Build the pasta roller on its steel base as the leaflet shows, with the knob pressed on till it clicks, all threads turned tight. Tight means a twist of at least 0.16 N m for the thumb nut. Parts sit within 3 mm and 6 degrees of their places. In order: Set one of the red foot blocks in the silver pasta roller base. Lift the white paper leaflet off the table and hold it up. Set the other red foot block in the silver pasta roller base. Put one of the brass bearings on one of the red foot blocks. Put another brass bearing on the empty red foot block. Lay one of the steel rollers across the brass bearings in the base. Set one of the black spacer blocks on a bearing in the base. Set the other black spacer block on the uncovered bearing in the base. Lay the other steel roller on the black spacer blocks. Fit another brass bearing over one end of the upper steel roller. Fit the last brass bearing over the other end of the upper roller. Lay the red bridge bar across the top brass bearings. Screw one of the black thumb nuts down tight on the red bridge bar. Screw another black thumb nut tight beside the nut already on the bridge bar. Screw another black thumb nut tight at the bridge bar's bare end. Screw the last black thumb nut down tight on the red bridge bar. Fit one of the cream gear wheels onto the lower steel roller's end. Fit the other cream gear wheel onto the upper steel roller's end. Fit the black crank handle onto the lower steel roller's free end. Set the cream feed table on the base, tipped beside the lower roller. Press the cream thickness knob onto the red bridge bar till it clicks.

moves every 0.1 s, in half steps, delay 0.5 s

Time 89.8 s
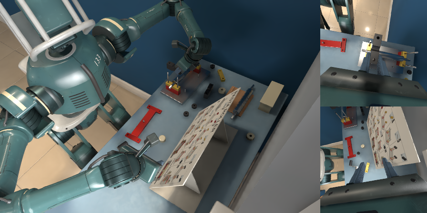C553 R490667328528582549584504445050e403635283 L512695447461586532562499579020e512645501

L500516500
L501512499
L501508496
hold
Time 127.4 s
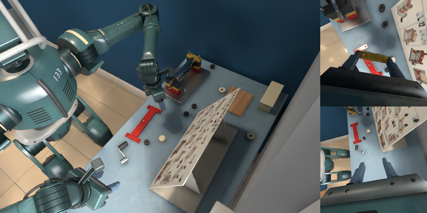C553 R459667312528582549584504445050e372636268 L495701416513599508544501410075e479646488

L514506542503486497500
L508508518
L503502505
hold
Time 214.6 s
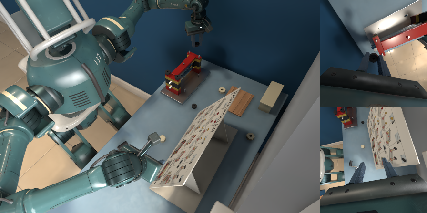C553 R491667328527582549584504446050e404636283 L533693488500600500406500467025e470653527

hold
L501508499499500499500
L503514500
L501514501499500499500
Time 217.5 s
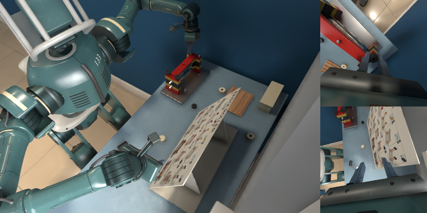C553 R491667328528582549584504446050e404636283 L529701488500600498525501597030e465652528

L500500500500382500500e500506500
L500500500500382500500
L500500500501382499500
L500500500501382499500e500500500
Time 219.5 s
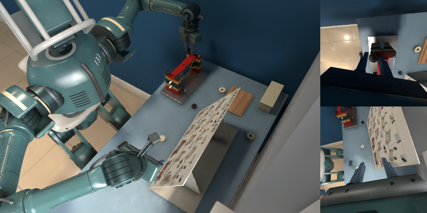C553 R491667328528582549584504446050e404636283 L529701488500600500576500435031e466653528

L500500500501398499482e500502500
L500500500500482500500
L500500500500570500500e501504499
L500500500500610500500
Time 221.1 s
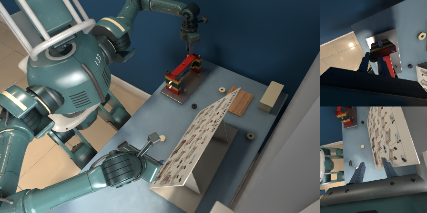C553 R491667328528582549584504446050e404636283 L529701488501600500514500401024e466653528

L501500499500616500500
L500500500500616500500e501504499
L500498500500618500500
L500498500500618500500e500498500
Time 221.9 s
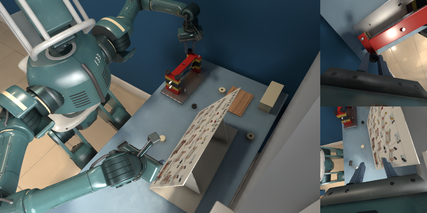C553 R491667328528582549584504446050e404635283 L529701488501600500402501518024e466653528

L500498500499618501500
L500498500501618501500e503498500
L500498500500610500500
L500498500500568500500
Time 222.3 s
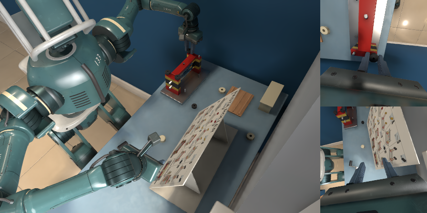C553 R491667328528582549584504446050e404636283 L529701488500600500443500582024e466652528

L500498500500524500500
hold
hold
hold
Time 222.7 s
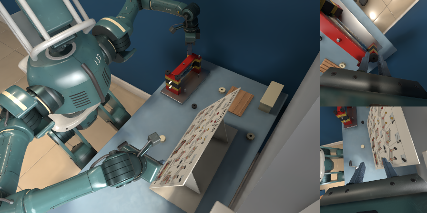C553 R491667328528582549584504446050e404636283 L529701488500600500526500596024e466652528

hold
hold
L500496500
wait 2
L500496500500450500510e500504500
L500496500500400500508
L499498499500384500500e500504500
L500500500500384500500
L500500500500382500500e500504500
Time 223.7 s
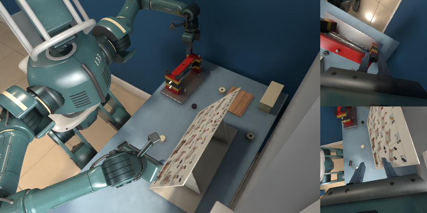C553 R491667328528582549584504446050e404636283 L529701488500600500536500593024e466651528

L500500500500382500500
L500502500500382500500e501506499
L500500500500382500500
L500500500501382499500e500502500
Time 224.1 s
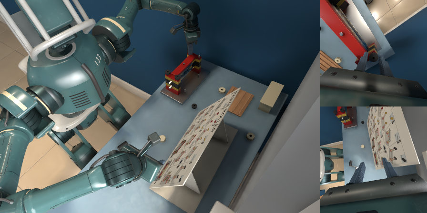C553 R491667328528582549584504446050e404636283 L529701488500600500468500595032e466652528

L499500499500382500500
L500500500500384500500e500504500
L500500500500384500500
L500500500501382499500e500502500
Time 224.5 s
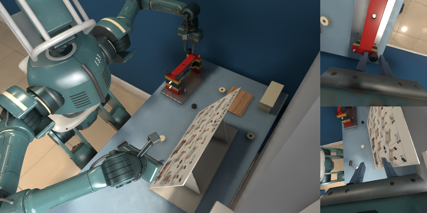C553 R491667328528582549584504446050e404635283 L529701488500600500406500534032e466652528

L500500500501382499500
L500500500500382500500e500504500
L500500500500382500500
L500500500500382500500e500502500
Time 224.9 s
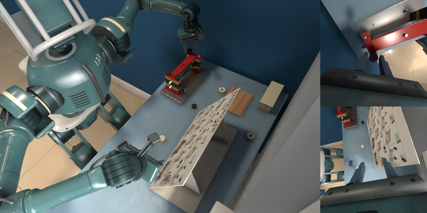C553 R491667328528582549584504446050e404635283 L529701488500600500414500449032e466653528

L500500500500382500500
L500500500501382499500e500502500
L500500500501384499500
L500500500500384500500e500504500
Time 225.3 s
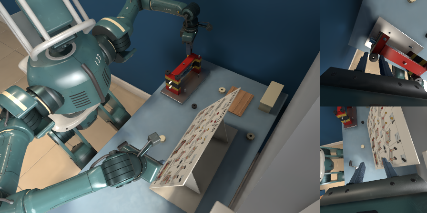C553 R491667328528582549584504446050e404635283 L529701488500600500486500401032e466653528

L500500500500382500500
L500500500501382499500e500502500
L500500500501382499500
L500500500499382499500e497504500
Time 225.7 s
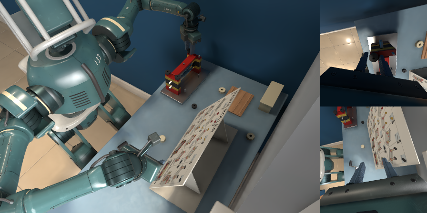C553 R491667328528582549584504446050e404636283 L529701488500600500576500435032e466653528

L500500500499398499481
L500500500500482500500e500502500
L500500500501570501500
L500500500501610501500e504500498
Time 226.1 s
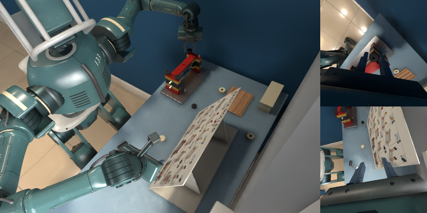C553 R491667328528582549584504446050e404636283 L529701488500600501598500519032e466653528

L500500500499618501500
L500500500499618501500e500498500
L500500500500618500500
L500500500501618501500e504502498
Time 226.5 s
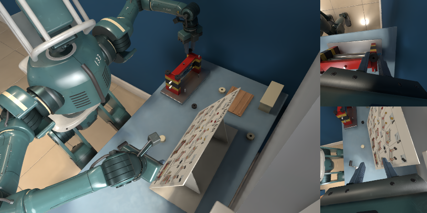C553 R491667328528582549584504446050e404636283 L529701488500600500594500534025e466653528

L500500500501618501500
L500500500499618501500e500500500
L500500500500618503500
L500498500501618501500e503498500
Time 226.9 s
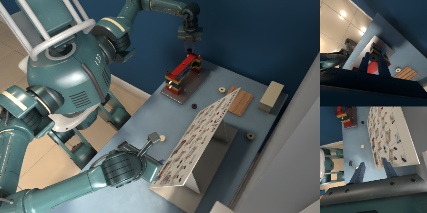C553 R491667328528582549584504446050e404636283 L529701488501600500591499458025e465653528

L500498500500618500500
L500498500500616500500e501504499
L500498500500616500500
L500498500500618500500e500498500
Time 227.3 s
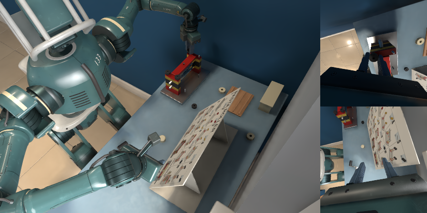C553 R491667328528582549584504446050e404636283 L529701488500600500525500403025e466653528

L500498500500618500500
L500498500500618500500e500500500
L500498500500618500500
L500498500501618501500e504504498
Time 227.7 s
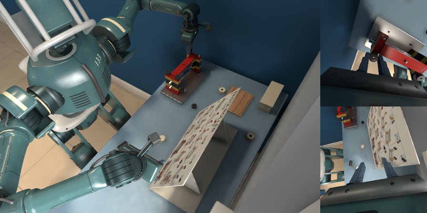C553 R491667328528582549584504446050e404635283 L529701488500600500440500420025e466653528

L500498500501618501500
L500498500499618501500e504498498
L500498500499618501500
L500498500501618501500e503498500
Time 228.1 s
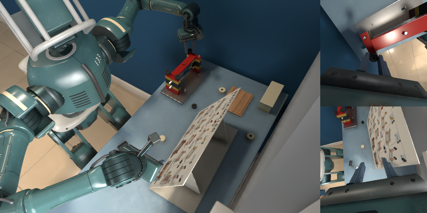C553 R491667328528582549584504446050e404636283 L529701488501600500400501496025e465652528

L500498500501618501500
L500498500500618500500e501504499
L500498500500602500510
L500498500501518501507
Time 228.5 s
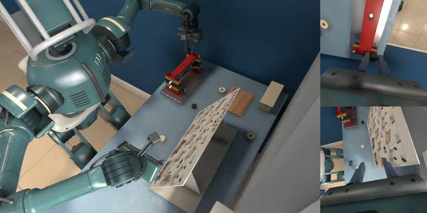C553 R491667328527582549584504446050e404636283 L529701488500600500435501576025e465652528

L499498499501430501500e503502500
L500500500500390500500
L500500500500382500500e499500501
L500500500500382500500
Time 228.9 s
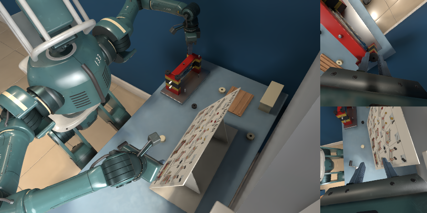C553 R491667328528582549584504446050e404635283 L529701488501600500524500597029e465652528

L500500500501382499500e501506499
L500500500501382499500
L500500500499382499500e497502500
L500502500500384500500
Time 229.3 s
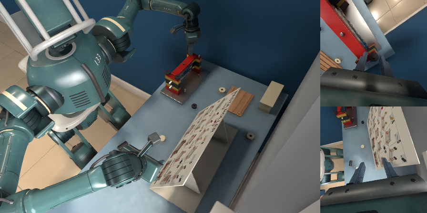C553 R491667328528582549584504446050e404636283 L529701488500600500468500595035e466652528

L500500500500384500500e500504500
L500500500500382500500
L499500501501382499500e496502502
L500500500501382499500
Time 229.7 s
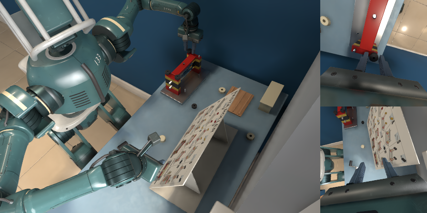C553 R491667328528582549584504446050e404635283 L529701488500600500406500534032e466652528

L500500500500382500500e500504500
L500500500500382500500
L500500500501382499500e500502500
L499500499501384499500
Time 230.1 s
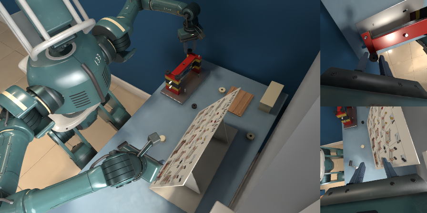C553 R491667328528582549584504446050e404636283 L529701488500600500414500448032e466652528

L500500500500384500500e500504500
L500500500499382499500
L500500500501382499500e500502500
L500500500500382500500
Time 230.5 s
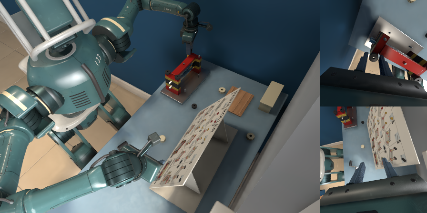C553 R491667328528582549584504446050e404636283 L529701488500600500487500401032e466653528

L501500499500382500500e504504498
L500500500500382500500
L500500500501382499500e500504500
L500500500501382499500
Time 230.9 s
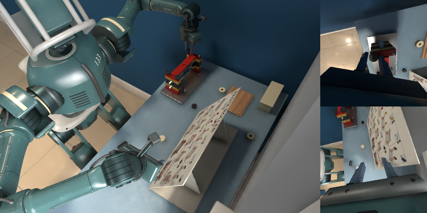C553 R491667328528582549584504446050e404636283 L529701488500600500576500435032e466653528

L500500500500392500500e500504500
L500500500500432500500
hold
hold
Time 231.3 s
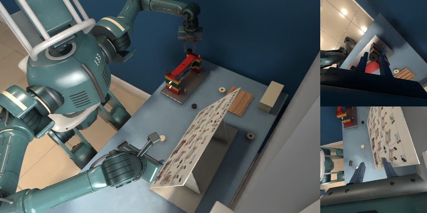C553 R491667328528582549584504446050e404636283 L529701488500600500600500508032e466654528

hold
L500500500500550500482
L500500500499598501500e500502500
L500500500499616501500
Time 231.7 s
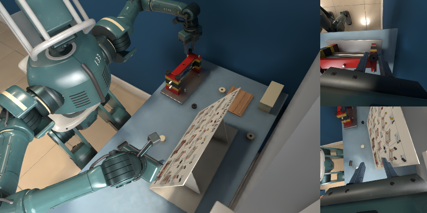C553 R491667328528582549584504446050e404636283 L529701488500600500576500566032e466654528

L500500500500618500500e496500502
L500500500500618500500
L500500500500618500500e501502499
L500500500500618500500
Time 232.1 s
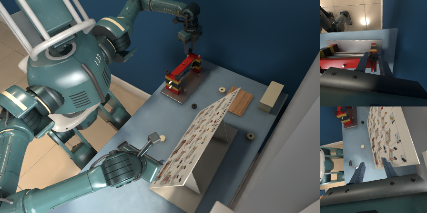C553 R491667328528582549584504446050e404636283 L529701488500600500590500544025e466654528

L500500500499618501500e500498500
L500500500500618500500
L500500500500618500500e500498500
L500498500500616503500
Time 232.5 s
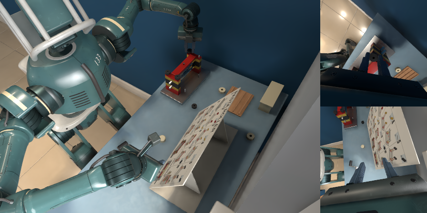C553 R491667328528582549584504446050e404635283 L529701488500600500591500458023e466654528

L500498500501616501500e504504498
L500498500500618500500
L500498500499618501500e500500500
L500498500500618500500
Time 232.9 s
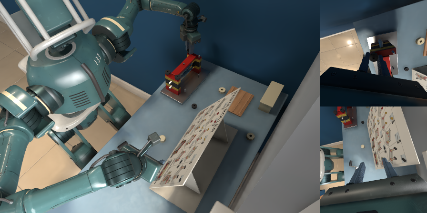C553 R491667328528582549584504446050e404636283 L529701488501600500524500403023e466653528

L501498499500618500500e499498501
L501498499499618501500
L500498500499618501500e500502500
L500498500500618500500
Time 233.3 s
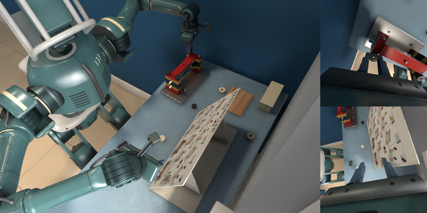C553 R491667328528582549584504446050e404635283 L529701488500600500440500420023e466653528

L499498499501618501500e504502498
L499498499501618501500
L499498499500618503500e503500500
L499498499500618503500
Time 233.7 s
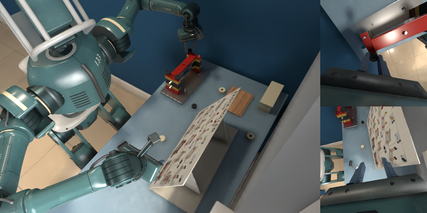C553 R491667328528582549584504446050e404636283 L529701488501600500400501508023e465652528

L499498499500618503500e503500500
L499498499501618501500
L499498499501602501510
L500498500501518501508e503502500
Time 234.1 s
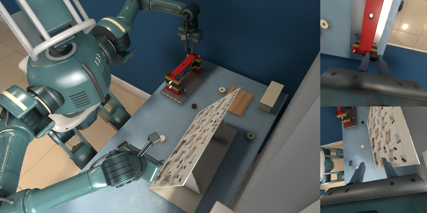C553 R491667328528583549584504446050e404636283 L529701488501600500435500576023e465652528

L500498500500430500500
L500500500500390500500e500504500
L499500501500382500500
L500500500500382500500e500502500
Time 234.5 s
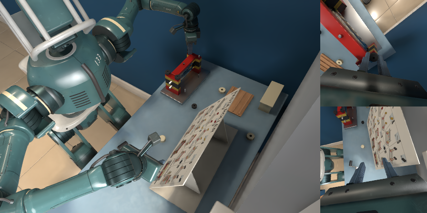C553 R491667328528583549584504446050e404636283 L529701488501600500516500599023e465651528

L500500500500382500500
L500500500500382500500e500504500
L500500500500382500500
L500500500500382500500e500502500
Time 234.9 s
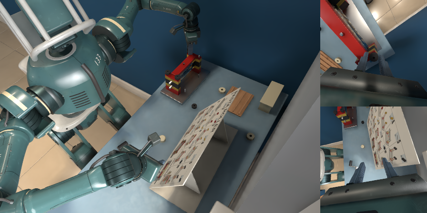C553 R491667328528582549584504446050e404636283 L529701488500600500468500595031e466652528

L500500500501384499500
L500500500501384499500e501506499
L500500500500382500500
L500500500500382500500
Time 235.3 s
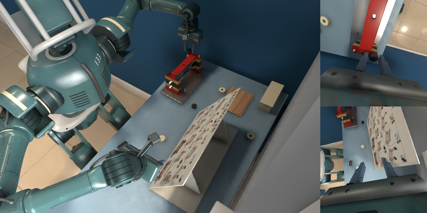C553 R491667328528582549584504446050e404636283 L529701488500600500406500534031e466652528

L500500500500382500500e500504500
L500500500501382499500
L500500500501382499500e500502500
L500500500500384500500
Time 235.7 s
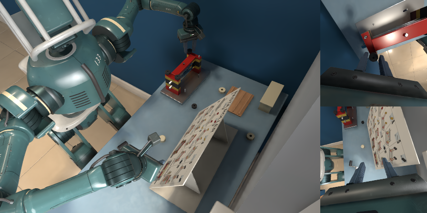C553 R491667328528582549584504446050e404635283 L529701488500600500414500449031e466653528

L500500500500382500500e500504500
L500500500501382499500
L500500500501382499500e500502500
L500500500500382500500
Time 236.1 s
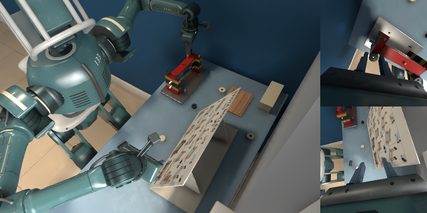C553 R491667328528582549584504446050e404636283 L529701488500600500498500400031e466653528

L500500500499382499500e497504500
L500500500501384499500
L500500500500384500500e500504500
L500500500500382500500
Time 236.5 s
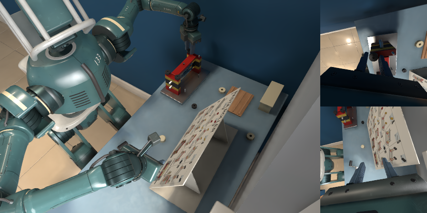C553 R491667328528582549584504446050e404636283 L529701488500600500569500427031e466653528

L500500500500398500482e500504500
L500500500500482500500
L500500500500570500500
L500500500500610500500e501502499
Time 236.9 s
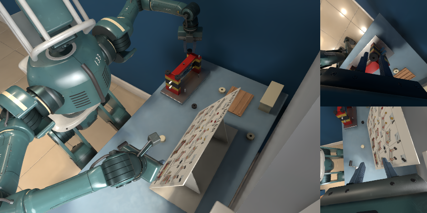C553 R491667328528582549584504446050e404636283 L529701488500600500600500507031e466654528

L500500500500618500500
L500500500500618500500e500496500
L500500500500618500500e500498500
L500500500500618500500
